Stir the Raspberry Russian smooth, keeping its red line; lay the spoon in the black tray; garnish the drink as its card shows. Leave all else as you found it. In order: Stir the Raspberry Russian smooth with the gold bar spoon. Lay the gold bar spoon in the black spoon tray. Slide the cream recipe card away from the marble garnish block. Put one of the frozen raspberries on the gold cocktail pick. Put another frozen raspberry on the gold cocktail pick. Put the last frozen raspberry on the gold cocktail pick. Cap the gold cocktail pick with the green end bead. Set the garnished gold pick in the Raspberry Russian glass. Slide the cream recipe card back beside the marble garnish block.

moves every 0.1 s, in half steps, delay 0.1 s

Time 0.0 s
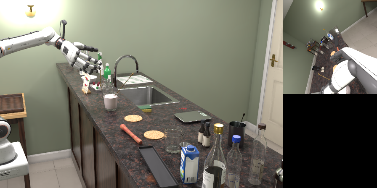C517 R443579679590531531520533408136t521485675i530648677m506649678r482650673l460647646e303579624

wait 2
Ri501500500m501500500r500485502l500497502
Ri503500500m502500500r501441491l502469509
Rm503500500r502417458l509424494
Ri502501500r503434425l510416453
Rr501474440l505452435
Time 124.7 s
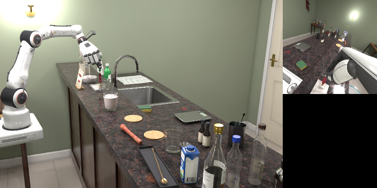C517 R431616795532594512547495412000t521556677i523575679m509562605r486557594l470556584e340560723

Rt500502499i501496499
Rt500503498i501494498m500500497r500501497l501500497
R500500496t500503499i501495499m500500496r500500496
R500504496t500504499m500500495r500500496l501500496
R499508497m500500496r500501496l500501497
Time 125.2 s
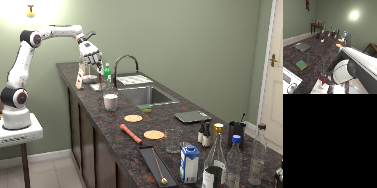C517 R431616795532594512547495412000t521556677i524573678m509562601r486557590l470556581e340560723

R499510497499500502500i500496499m500500497
R500516500t500507498i501494498
R502524501497500503500t501514495i503487495m500500498r500501498l500500499
R499532502496500505500t501515495i504481493m500500496r500501497l500501497
R499540502495502507500t499509497i501485495r500501497
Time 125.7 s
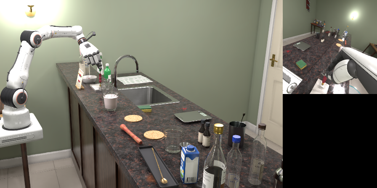C517 R431618795531594511548495412000t524559675i525574679m509562597r486558586l469557578e341561724

R501546503495502507500t498503499i499490497m500500499
R503554503495500507500m500500502r500500501l501499501
R501560503494500508500m500500503r500500502l501499502
Rr500499503l501499502
Rm500500502
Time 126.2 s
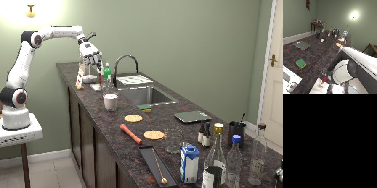C517 R430618796530595511548495412000t524558675i523574679m509562597r486558586l470557578e342562726

Rl501500501
R503552499496502505500
R503542497497502503500
R502530495497500501500
R502516495498500499500
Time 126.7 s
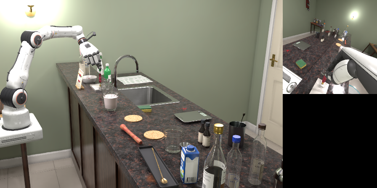C517 R430618795531594512548495412000t523557676i524573678m509562598r486558587l470557579e341561724

R502504495500500500500
R502492495501500498500t499506499
R501486494
Ri501496498
Rt500507499i501497499m500500501r500500501l500500501
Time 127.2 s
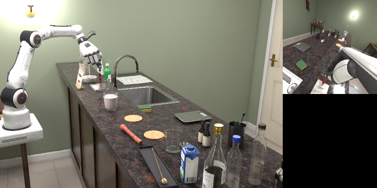C517 R431616795532594512547495412000t522555677i524572678m509562598r486558587l470557579e341560723

Rm500500502r500500502l500500502
Rt500506498i500498499m500500502
Rt499503499i499501500m500500503r500500502l501499502
Rm500500503r500499503l501499502
Rt500505499i500499500r500499502
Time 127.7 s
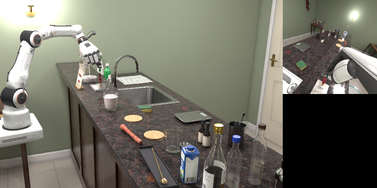C517 R431616795532594512547495412000t521555677i524572678m509562602r486558590l470556582e341560723

Rt500504499i500501500l500500501
Ri500499500m500500501
Rt500504498m500499500
hold
Rt500504499i501496499m500500498r500501499l500501499
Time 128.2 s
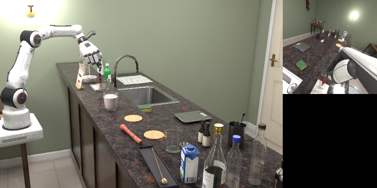C517 R431616795532594512547495412000t521557676i523575679m509561603r486557592l470555583e341560723

Rt500504499m500500497r500501498l501501498
Rt500499500i500501500m500500499r500500499l501500499
Rt500490500i498515502m500500502r500499502l500499501
Rt500484500i499512499m500500504r500500503l500500503
Ri498516499m500500504r500500503l500500503
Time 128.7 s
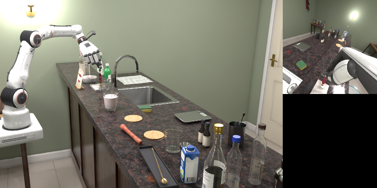C517 R431616795532594512547495412000t521551676i523579680m509561603r486557592l470555583e341560723

Ri499512498
Ri499508500
hold
hold
hold
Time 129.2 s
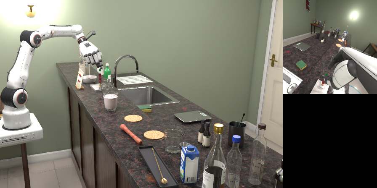C517 R431616795532594512547495412016t521540677i522592678m509562606r486557594l470556585e341560723

hold
hold
hold
hold
hold
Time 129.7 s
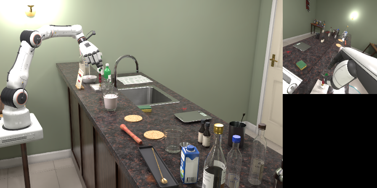C517 R431616795532594512547495412016t521540677i522592678m509562606r486557594l470556585e341560723

Rt500501500
hold
hold
R500516496t500505500i500494500
R501534498t500510500i501490500
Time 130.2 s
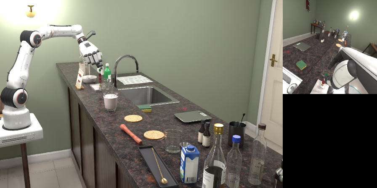C517 R431616795532594512547495412015t521541677i522592678m509562606r486557594l470556585e341560723

R501532498t500503499i500496499m500500499r499500499l500500499
R499516497t499500500i500498500r499500500l501500500
R498504495t500503500i500498500
R500500496t500503500
Rt500504500
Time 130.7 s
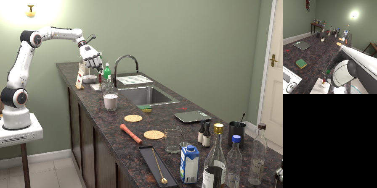C517 R431622795532594512547495412003t521548676i522584678m509562605r486557594l470556585e341560723

Rt500502499i500496499r500500499l500500499
Rt500505499i501492498m500500497r500500497l500500497
Rt501508498i502490497m500500495r500500496l501500496
Rt501509497r500500496l501501496
Rt501510497i501492497m500500495r500500496l501501496
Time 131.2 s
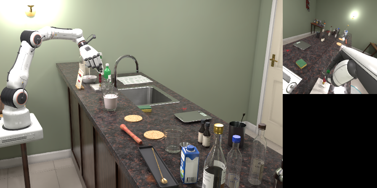C517 R431622795532594512547495412000t521550676i523581678m509562601r486557590l470556581e341560723

Rm500500496r500501496l501501497
Rm500500496r500501496l500501497
Rm500500496r500501496l500501497
hold
R499494497t502509498m500500496r500501496l500501497
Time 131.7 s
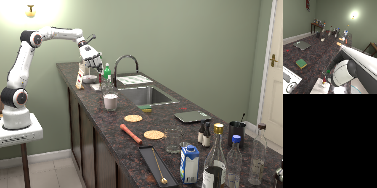C517 R431622795532594512547495412000t521550676i523581678m509562595r486558584l469558576e341560723

R500490496m500500496l500501497
R498486495
R498482495m500501497r499502498l500501499
R499478497
R499476497
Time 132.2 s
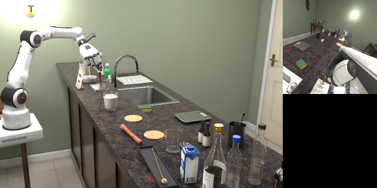C517 R431619795532594512547495412000t521551676i523581678m509563590r486560580l469559573e341560723

R500474496
R500474496
R500484496
hold
hold
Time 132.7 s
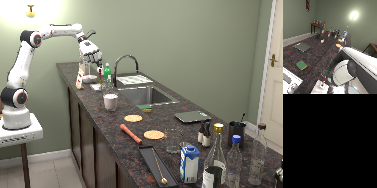C517 R431614795532594512547495412000t521550676i523581678m509563589r485560580l469560572e341560723

hold
hold
hold
hold
hold
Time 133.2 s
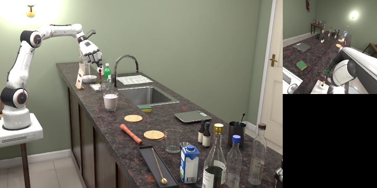C517 R431614795532594512547495412000t521550676i523581678m509563589r485560580l469560572e341560723

R496496489
R490494478
R483492460500502500500
R478490442
R479486423500504500500
